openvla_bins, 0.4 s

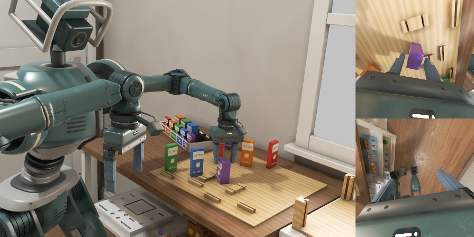R -119 130 945, -4 96 29, -39 25 -88, 110. L 163 145 1459, -5 95 29, -96 3 -26, 50. Base. Camera 647, 4 -96 -29

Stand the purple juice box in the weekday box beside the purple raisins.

128 128 128 128 128 128 255 128 129 128 128 128 128 75 128 128 128
